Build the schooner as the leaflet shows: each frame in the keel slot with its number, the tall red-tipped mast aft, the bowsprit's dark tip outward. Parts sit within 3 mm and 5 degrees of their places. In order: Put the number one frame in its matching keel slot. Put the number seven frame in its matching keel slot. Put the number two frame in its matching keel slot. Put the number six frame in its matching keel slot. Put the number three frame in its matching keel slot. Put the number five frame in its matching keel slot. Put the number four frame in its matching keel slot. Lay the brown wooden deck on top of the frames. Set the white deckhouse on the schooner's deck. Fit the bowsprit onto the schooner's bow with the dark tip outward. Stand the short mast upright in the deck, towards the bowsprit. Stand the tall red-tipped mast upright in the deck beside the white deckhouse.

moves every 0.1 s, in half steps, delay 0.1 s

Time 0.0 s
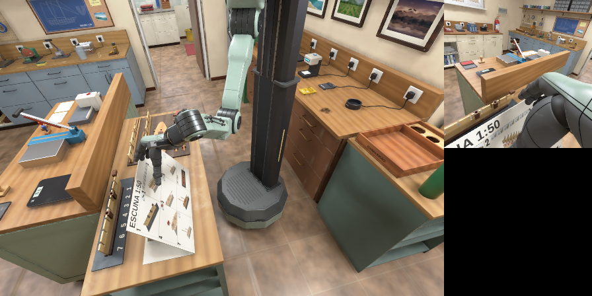C543 R429625364461588474433493574115t519487648i527625649m505626650r484626645e499625427

hold
Rm500498500
Ri497500500m500477498r500488501
Ri495500500m501448482r500451492
Ri494500499m502437455r502431465
Ri495500499m502456451r503443438
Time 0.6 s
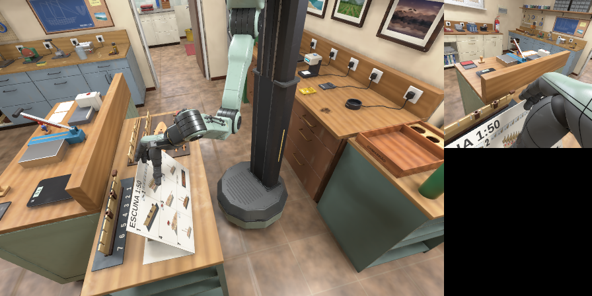C543 R429625364461588474433493574104t519487648i524625649m505596645r484604646e499625427

Rm502483467r504475447
Rm501496487
Rm500499493
Rm500500494r500500498
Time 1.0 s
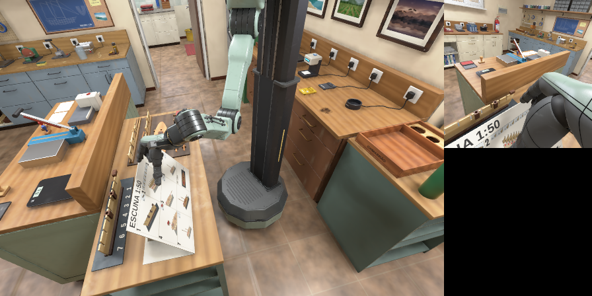C543 R429625364461588474433493574080t520487647i520620650m508553595r487548582e499625427

R500496500m500500496
R500482500e500484500
R500466500e500466500
R500454500e500456500
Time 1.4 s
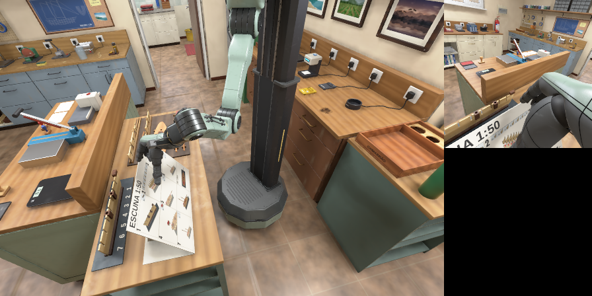C543 R429623364461588474433493574080t520487647i520620650m508553590r487548580e499624427

R501450502e499456498
R501452502e499456498
R500458500e500458500
R500460500e500458500
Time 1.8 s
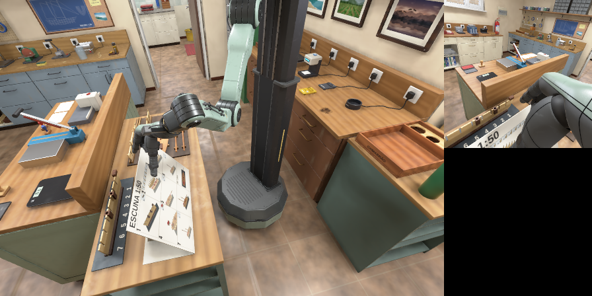C543 R429612364461588474433493574080t520487647i520620650m508553590r487548580e498614426

R500460500e500460500
R500460500e500460500
R500466500e500462503
R500480500e502472506
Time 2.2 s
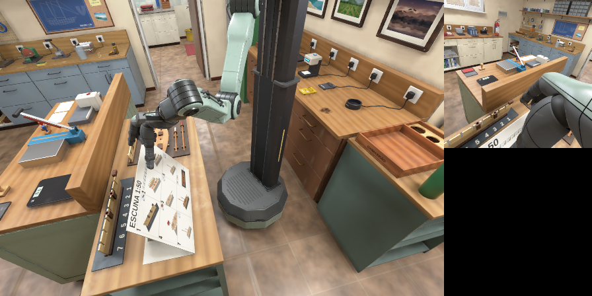C543 R429603364461588474433493574080t520487647i520620650m508553590r487548580e498605426

hold
hold
hold
hold
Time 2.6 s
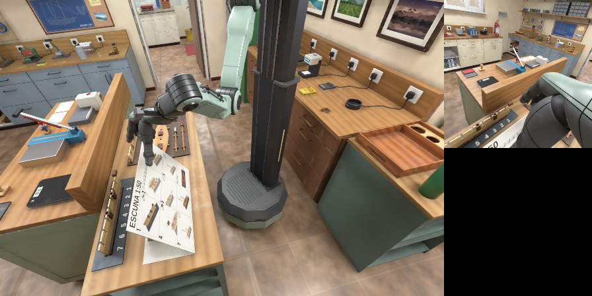C543 R429601364461588474433493574080t520487647i520620650m508553590r487548580e499601427

hold
B500500501
B500500505
B500500511
R500500500 B500500517
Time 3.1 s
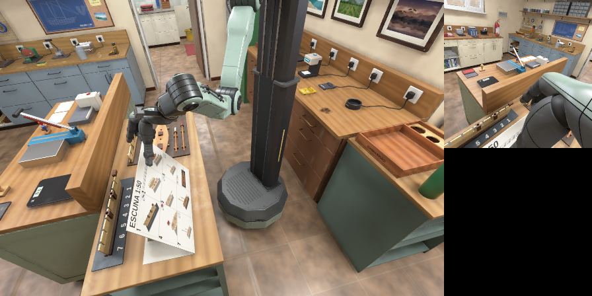C543 R429601363461588473433493574080t520487647i520620650m508553590r487548580e499601427

B500500523
R502500499 B500500528
B500500533
B500500538
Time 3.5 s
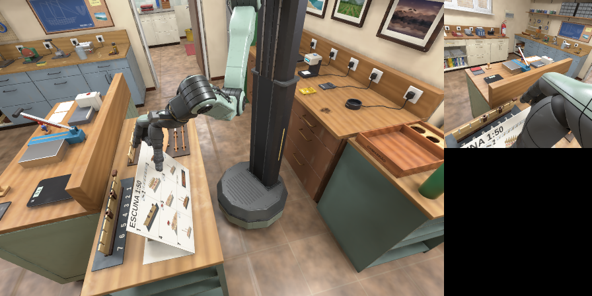C543 R439601356463588471428493569080t520487647i520620650m508553590r487548580e504601424

B500500542
B500500546
B500500551
R503498500 B500500555
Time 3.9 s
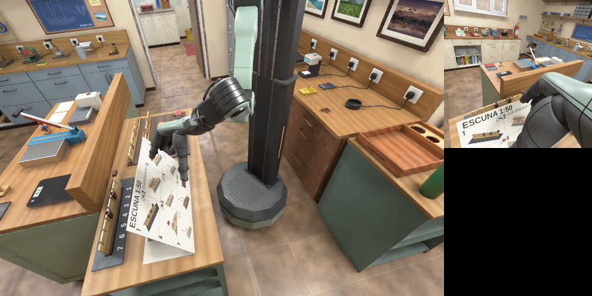C543 R458601345467588467420493559080t520487647i520620650m508553590r487548580e514601420

B500500558
B500500561
R500500500 B500500563
B500500565
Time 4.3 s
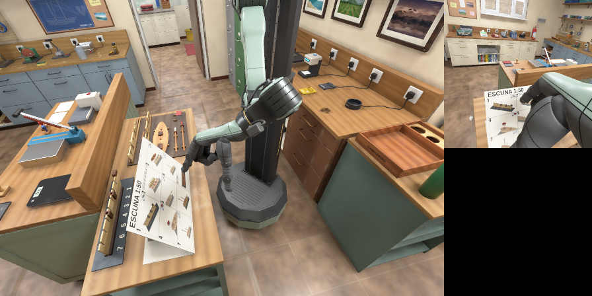C543 R487601333474588461411493544080t520487647i520620650m508553590r487548580e529601417

R500500500 B500500567
B500500568
B500500569
B500500570
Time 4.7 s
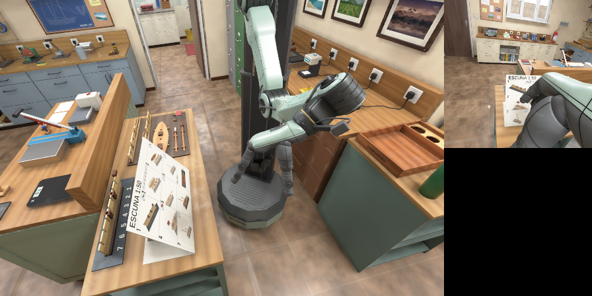C543 R522601326482588457404493525080t520487647i520620650m508553590r487548580e546601417

B500500570
B500500568
B500500567
B500500566
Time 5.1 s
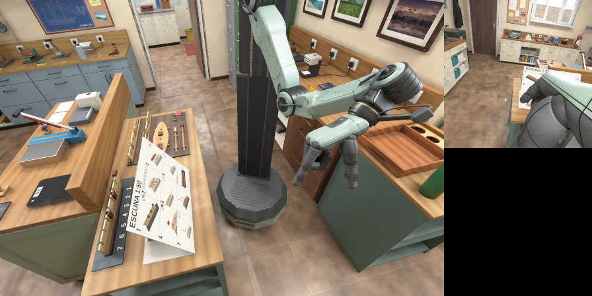C543 R559601326491588454400493504080t520487647i520620650m508553590r487548580e563601420

B500500564
B500500561
B500500558
B500500555
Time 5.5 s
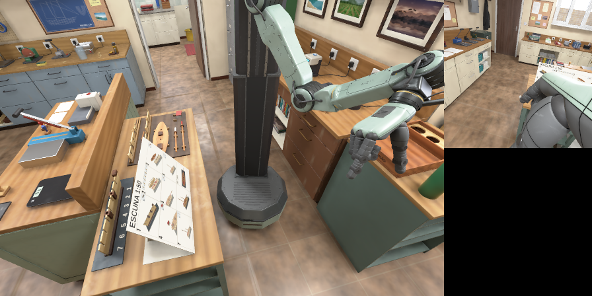C543 R593601334501588453401493485080t520487647i520620650m508553590r487548580e578601427

B500500551
B500500547
R497500500 B500500543
B500500539
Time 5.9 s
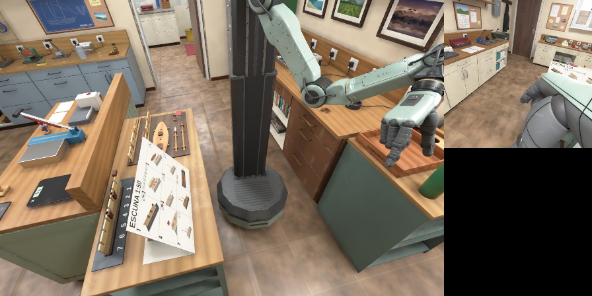C543 R619601345508588454405493469080t520487647i520620650m508553590r487548580e590601434

B500500534
B500500528
B500500522
R499500498 B500500518
